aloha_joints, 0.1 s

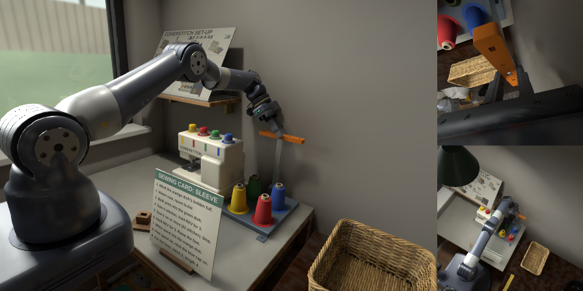R joints -1 73 23 -41 84 95, 742 -134 274, 4 -65 -76, 100 2 4, 24. Torso joints 580. Base. Camera -62 -491 520, 73 59 -33, 64 -77 4
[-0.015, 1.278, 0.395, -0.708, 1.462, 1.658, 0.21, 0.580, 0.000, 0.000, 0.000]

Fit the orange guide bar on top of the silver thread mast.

[-0.016, 1.283, 0.400, -0.709, 1.454, 1.666, 0.16, 0.581, 0.000, 0.000, 0.000]
